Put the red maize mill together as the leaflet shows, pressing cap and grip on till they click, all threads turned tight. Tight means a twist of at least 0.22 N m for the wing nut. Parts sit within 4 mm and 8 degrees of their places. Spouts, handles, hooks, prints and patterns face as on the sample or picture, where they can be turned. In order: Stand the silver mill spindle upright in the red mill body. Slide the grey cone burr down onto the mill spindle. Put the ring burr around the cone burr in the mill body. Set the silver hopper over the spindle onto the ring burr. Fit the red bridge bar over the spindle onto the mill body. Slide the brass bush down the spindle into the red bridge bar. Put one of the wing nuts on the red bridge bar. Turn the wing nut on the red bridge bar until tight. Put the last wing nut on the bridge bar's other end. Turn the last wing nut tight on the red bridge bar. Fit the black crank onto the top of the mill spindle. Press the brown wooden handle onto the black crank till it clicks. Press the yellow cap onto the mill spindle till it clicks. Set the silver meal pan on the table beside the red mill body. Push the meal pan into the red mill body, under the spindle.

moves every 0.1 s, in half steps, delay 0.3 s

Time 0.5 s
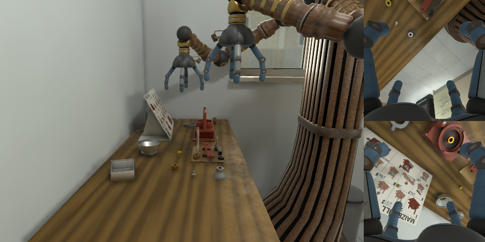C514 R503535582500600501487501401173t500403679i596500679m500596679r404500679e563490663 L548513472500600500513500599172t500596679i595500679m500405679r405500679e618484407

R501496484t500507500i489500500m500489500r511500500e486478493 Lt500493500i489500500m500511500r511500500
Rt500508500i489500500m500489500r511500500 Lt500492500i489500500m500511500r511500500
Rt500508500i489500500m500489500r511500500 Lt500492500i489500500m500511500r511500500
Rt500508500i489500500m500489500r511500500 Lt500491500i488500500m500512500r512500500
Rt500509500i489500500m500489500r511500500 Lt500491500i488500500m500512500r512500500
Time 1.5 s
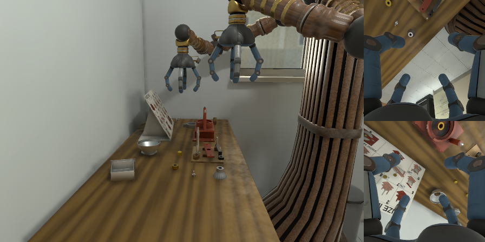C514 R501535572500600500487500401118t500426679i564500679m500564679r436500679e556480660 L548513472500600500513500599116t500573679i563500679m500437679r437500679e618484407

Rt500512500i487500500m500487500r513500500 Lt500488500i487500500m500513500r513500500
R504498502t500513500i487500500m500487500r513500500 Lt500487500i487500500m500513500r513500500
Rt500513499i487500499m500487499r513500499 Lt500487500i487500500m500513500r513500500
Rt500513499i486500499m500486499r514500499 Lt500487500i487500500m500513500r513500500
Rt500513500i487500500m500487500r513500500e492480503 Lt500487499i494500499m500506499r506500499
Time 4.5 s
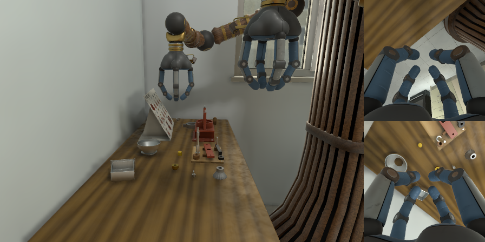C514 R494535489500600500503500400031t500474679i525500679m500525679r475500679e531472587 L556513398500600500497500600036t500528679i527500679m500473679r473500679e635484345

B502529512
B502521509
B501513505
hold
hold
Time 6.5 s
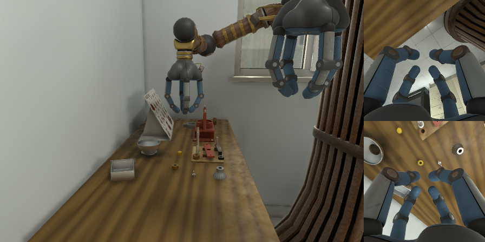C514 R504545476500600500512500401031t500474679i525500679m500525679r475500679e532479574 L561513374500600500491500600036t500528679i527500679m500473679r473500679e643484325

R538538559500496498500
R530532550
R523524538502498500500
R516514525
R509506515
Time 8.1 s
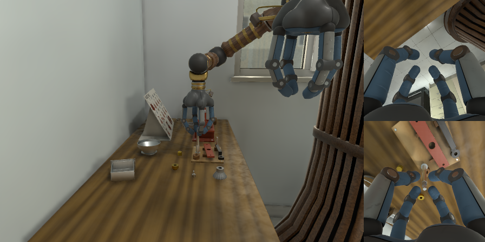C514 R518573499501600500518500402031t500474679i525500679m500525679r475500679e550493597 L561513374500600500491500600036t500528679i527500679m500473679r473500679e643484325

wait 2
R502500502t500505500i495500500m500495500r505500500
hold
Rt500505500i495500500m500495500r505500500
Rt500505500i494500500m500494500r506500500
Rt500505500i495500500m500494500r506500500
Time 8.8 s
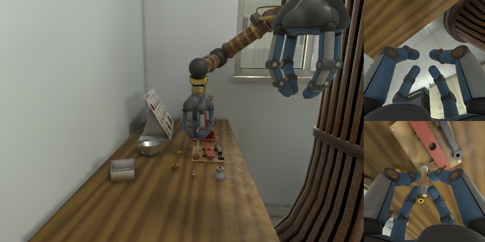C514 R518577499501600500518500402027t500477679i523500679m500523679r477500679e552495596 L561513374500600500491500600036t500528679i527500679m500473679r473500679e643484325

Rt500505500i494500500m500494500r506500500
Rt500505500i494500500m500494500r506500500
Rt500505500i494500499m500494499r506500499
Rt500505500i493500499m500493499r507500499
Rt500503498i495500497m500495497r505500497
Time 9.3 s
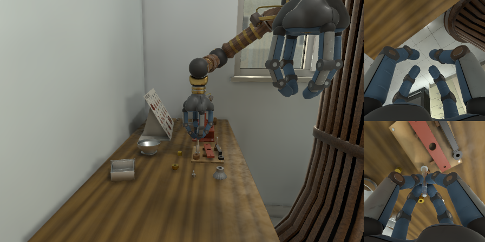C514 R518577499501600500518500402011t500485679i516500679m500515679r485500679e552495596 L561513374500600500491500600036t500528679i527500679m500473679r473500679e643484325

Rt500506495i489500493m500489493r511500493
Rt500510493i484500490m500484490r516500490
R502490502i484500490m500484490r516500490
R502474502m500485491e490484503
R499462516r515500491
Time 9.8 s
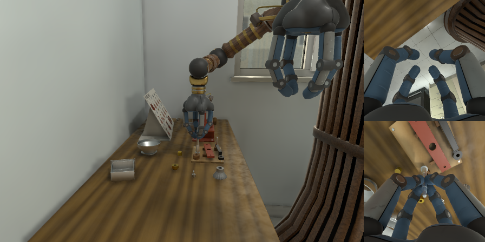C514 R518577499501600500518500402006t500487679i513500679m500512679r488500679e552495596 L561513374500600500491500600036t500528679i527500679m500473679r473500679e643484325

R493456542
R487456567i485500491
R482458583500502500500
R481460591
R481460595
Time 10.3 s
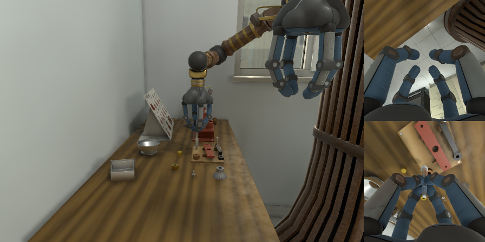C514 R516569504500600500518500402006t500487679i513500679m500512679r488500679e551491601 L561513374500600500491500600036t500528679i527500679m500473679r473500679e643484325

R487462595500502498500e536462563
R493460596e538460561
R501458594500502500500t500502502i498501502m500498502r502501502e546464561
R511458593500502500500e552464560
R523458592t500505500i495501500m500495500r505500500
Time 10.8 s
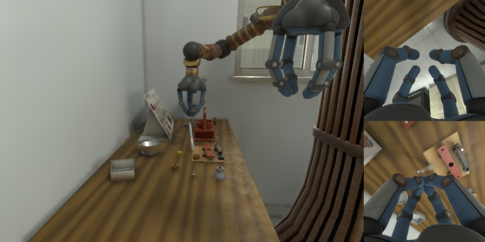C514 R511558529500600500516500401000t500490677i510499677m500509677r491499677e561482619 L561513374500600500491500600036t500528679i527500679m500473679r473500679e643484325

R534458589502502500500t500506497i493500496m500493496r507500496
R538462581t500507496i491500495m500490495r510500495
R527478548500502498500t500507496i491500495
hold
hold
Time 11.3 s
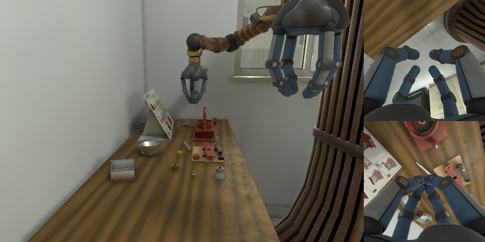C514 R516546554500600500514500401003t500489681i511500681m500511681r489500681e577472636 L561513374500600500491500600036t500528679i527500679m500473679r473500679e643484325

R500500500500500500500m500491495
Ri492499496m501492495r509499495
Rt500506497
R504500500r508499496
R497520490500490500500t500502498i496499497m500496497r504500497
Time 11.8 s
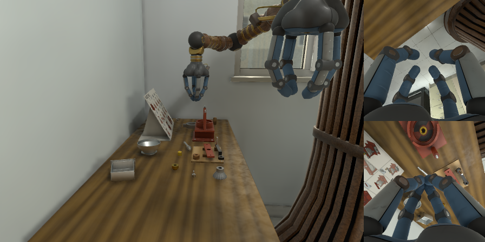C514 R518545558500600500513499401002t500489680i511500680m500511681r489500681e583470640 L561513374500600500491500600036t500528679i527500679m500473679r473500679e643484325

R486548477500476500500t500493498i506499498m500507498r493500498
R476572466500464500500t500484500i515499499m500515499r484500499
R473584458500454500500t500483500i515500499m500516499r484500499
R471592456500448502500t500490499
R473594456500448502500t500498499
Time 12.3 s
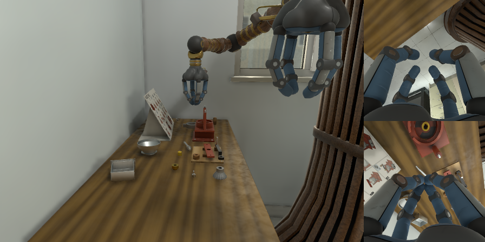C514 R516552555501600499526499403009t500485679i514499679m500513679r487500679e581472638 L561513374500600500491500600036t500528679i527500679m500473679r473500679e643484325

R475590458500450502500r498500500
R477586460500452504500e453520452
R480576468500458504500t500501500i500501500m500499500r501500500
R485564479500466502500
R493548489500476502500
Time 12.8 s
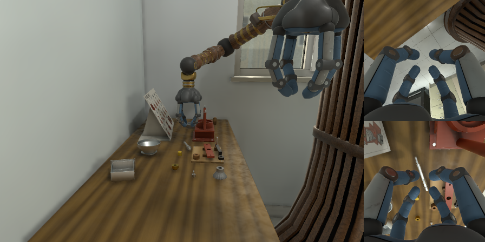C514 R508580542501600500570499429036t500473679i527499679m500528678r472500679e565480624 L561513374500600500491500600036t500528679i527500679m500473679r473500679e643484325

R498534496498486502500
R502518500498494502500
R502506502500498502500
hold
R502498502
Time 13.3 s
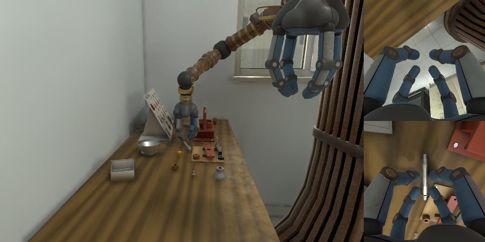C514 R506592538501600500583499444034t500473679i527500679m500527678r473500679e561483618 L561513374500600500491500600036t500528679i527500679m500473679r473500679e643484325

hold
R504514502
R504532504
R504536504
R502528502
R502516500
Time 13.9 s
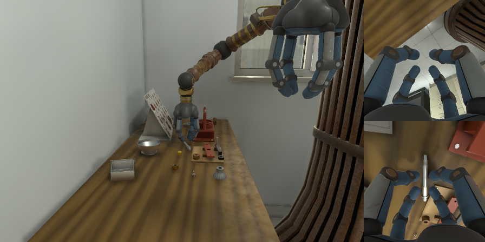C514 R506594539500600500583500445034t500473679i527500679m500527678r473500679e561484618 L561513374500600500491500600036t500528679i527500679m500473679r473500679e643484325

R502504502500502502500
R502500502
hold
Rt500501500i499500500r502500500
Rt500505500i496500500m500496500r505500500
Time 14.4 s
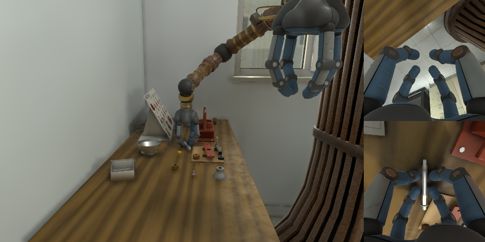C514 R506600539500600500583500444034t500473679i527500679m500527678r473500679e562487616 L561513374500600500491500600036t500528679i527500679m500473679r473500679e643484325

hold
Rt500505500i495500500m500496500r505500500
Rt500505500i495500500m500496500r505500500
Rt500505500i495500500m500496500r505500500
Rt500505500i495500500m500496500r506500500
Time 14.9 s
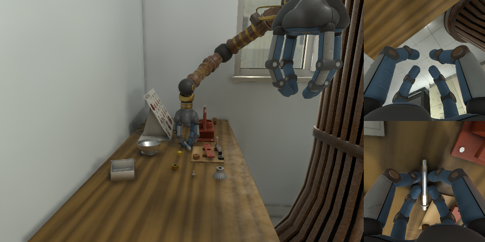C514 R506600539500600500583500444026t500478679i524500679m500524678r477500679e562488616 L561513374500600500491500600036t500528679i527500679m500473679r473500679e643484325

Rt500505500i495500500m500495500r506500500
Rt500502499i497500498m500498499r503500498
Rt500505496i490500494m499491495r509500494
Rt500509493i484499490m499485491r515501490
Rt500511494i484499491m499484491r515502491
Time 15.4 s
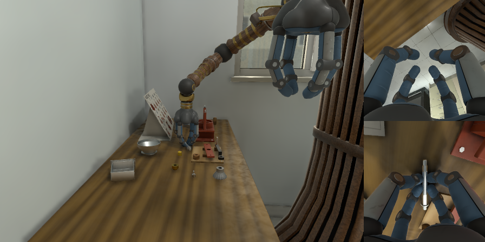C514 R506600539499600500583501444016t500484680i519500680m501520680r483500680e562487616 L561513374500600500491500600036t500528679i527500679m500473679r473500679e643484325

Rt500507496i490497495m498489494r510503495
R496500502500510500500t500505498i492496495m497493496r507503496
R490498503500522500500t500505497i490496494m497492495r509503495
R486498505500526500500t500506497i489496494m496491495
R488500505500526500500t500505497i490496494m496492495r508503495
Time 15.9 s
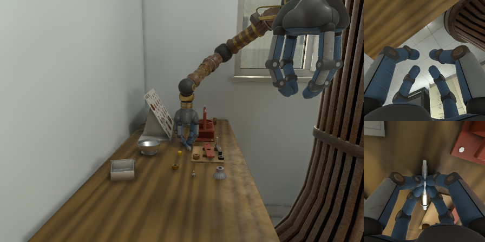C514 R506600539500600500582501443007t500488676i514502677m502514676r488499676e562487616 L561513374500600500491500600036t500528679i527500679m500473679r473500679e643484325

R492498503498518500500t500506497i490495494m495491495r509503495
Rt500506496i489495493m495490494r510503494
Ri488498493m498489494r511501493
hold
hold
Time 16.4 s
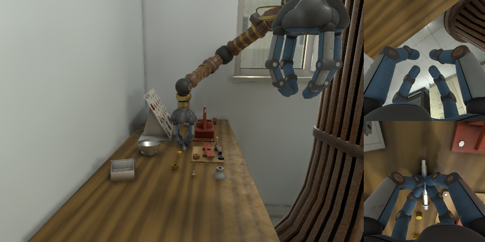C514 R502600540500600500569500428007t500488676i514502677m502515676r488499676e564490615 L561513374500600500491500600036t500528679i527500679m500473679r473500679e643484325

Rt500503498i493498495m497494496r507501495
Rt500493501i504498499m497504500r495502500
Rt500485502i513498502m497513502r485502502
Rt500484503i515498503m498515503r483502503
Rm499513503
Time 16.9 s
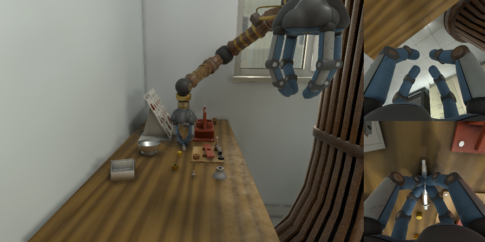C514 R502600540500600500570500428008t500487676i514502676m502514676r488498676e564490615 L561513374500600500491500600036t500528679i527500679m500473679r473500679e643484325

Rt500497501i505500501m500505502r494500502
hold
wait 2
R502498500500502500500
R502488500500518500500
R502476502500538500500
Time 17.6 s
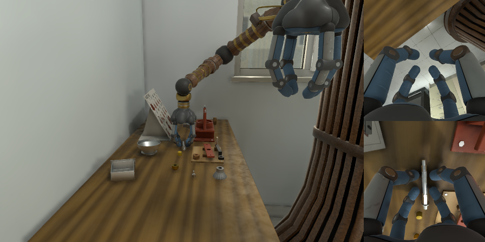C514 R502600540500600500570500428038t500471679i529500679m500529679r471500679e564490615 L561513374500600500491500600036t500528679i527500679m500473679r473500679e643484325

R502470500500552500500e512512501
R502468494500560500500e510516497
R501474488500562500500
R502482478500560500500
R502488472500560500500
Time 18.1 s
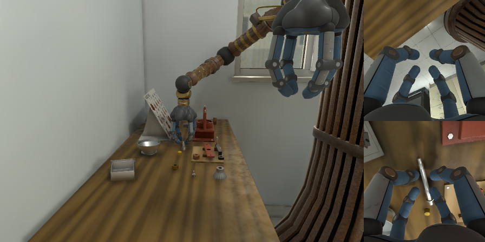C514 R503596540500600500550500413038t500471679i529500679m500529679r471500679e566492616 L561513374500600500491500600036t500528679i527500679m500473679r473500679e643484325

R502492470502562500500
R502496468502562500500
R504498468500562500500
R504500470500560500500
R502500470500560502500e509534465
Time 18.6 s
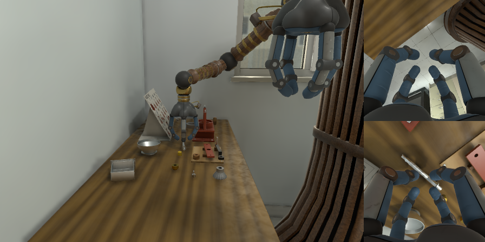C514 R503591534500600500493500400038t500471679i529500679m500529679r471500679e570501611 L561513374500600500491500600036t500528679i527500679m500473679r473500679e643484325

R502504474500554502500
R503508482500544500500
R503508492500526500500
hold
hold
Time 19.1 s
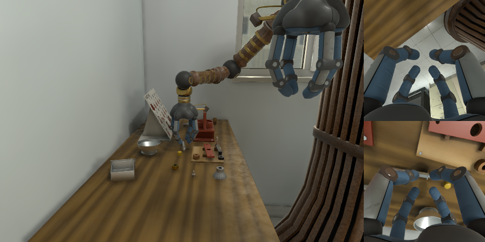C514 R503591525500600500440500420038t500471679i529500679m500529679r471500679e573511602 L561513374500600500491500600036t500528679i527500679m500473679r473500679e643484325

R502518502500500502500
R500536502
R500538502
R500528502
R502514502
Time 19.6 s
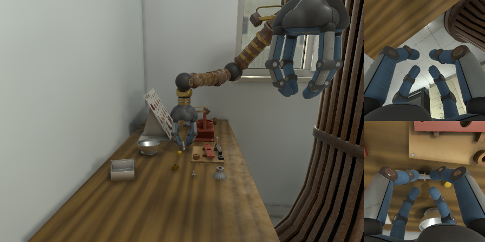C514 R503595524500600500431500428038t500471679i529500679m500529679r471500679e575515599 L561513374500600500491500600036t500528679i527500679m500473679r473500679e643484325

hold
hold
Rt500506500i495500500m500494500r506500500
hold
Rt500506499i495500500m500494499r506500499
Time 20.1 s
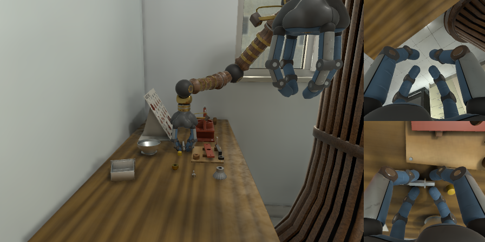C514 R503600524499600500431500428038t500471679i529500679m500529679r471500679e575516598 L561513374500600500491500600036t500528679i527500679m500473679r473500679e643484325

Rt500506499i495500500m500494499r507500499
Rt500505500i495500500m500494500
Rt500499500i495500500r501500500
Ri495500500m500500499
Ri495500500m500501499r499499499
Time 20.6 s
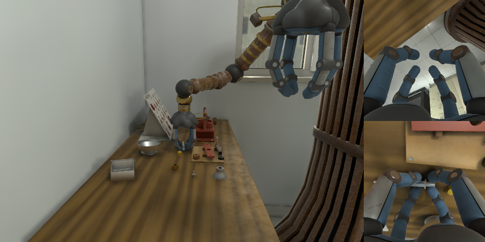C514 R503600524499600500431500428023t500479679i523500679m500522679r478501679e576516598 L561513374500600500491500600036t500528679i527500679m500473679r473500679e643484325

Rt500505498i495500497m500493497r507499497
Rt500513494i484500490m501481491r519499491
Rt500519490i475501483m501472484r528500484
hold
R502490502t500514493i481503488m502480489r516495491
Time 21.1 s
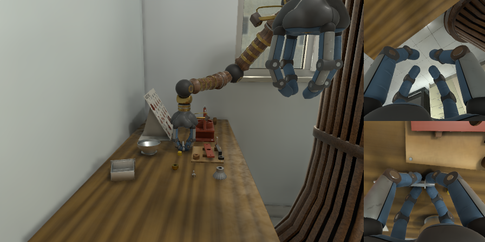C514 R503600524499600500431500428018t500480678i517499678m499518678r480501678e575516598 L561513374500600500491500600036t500528679i527500679m500473679r473500679e643484325

R502476504t500515491i479503486m503478486r516493490
R501462516t500517490i476504484m504475484r519493488
R501454540t500515491i479505486m504478485r517493489e502480532
R500446560498488500500t500510495i484507491m504483490r513492493e504466550
R500440576500466498500t500511494i482508489m505480488r516492491
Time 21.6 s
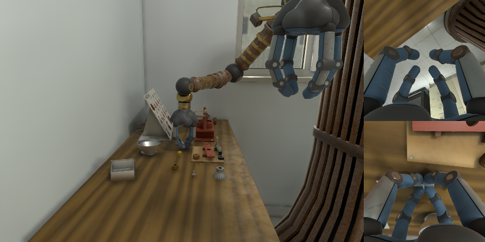C514 R503597524499600500431500428012t500483677i515496677m498515677r485504676e575516598 L561513374500600500491500600036t500528679i527500679m500473679r473500679e643484325

R502438584500450498500t500514492i479509487m505478486r518492489
R502438584500444498500t500516490i477509484m505475483r521492486
R506436585500442500500r521491486
R512434581500442500500i477510484m506475483
R525434576500442498500i477511485r521490487
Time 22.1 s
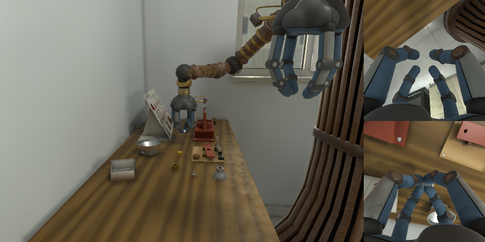C514 R502582542499600500453499412011t500484677i514496677m498514677r485503676e577505613 L561513374500600500491500600036t500528679i527500679m500473679r473500679e643484325

R541434567502442498500e527428564
R554436558502444500500e538428563
R564436551500444500500i477512484m507475482r521489486
R573438547500442498500
R575440544500442498500i477513484r520488486
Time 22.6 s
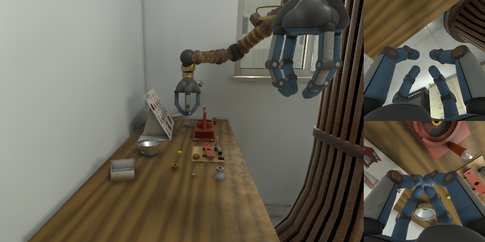C514 R509564563499600500507500400011t500484677i514496677m498514677r485503676e584486633 L561513374500600500491500600036t500528679i527500679m500473679r473500679e643484325

R571464541500446498500
R565504539500454498500i477514485m508475483r520487487
R548542530500468498500
R523568514500486498500i478515485m508475482r520486487
R506576502
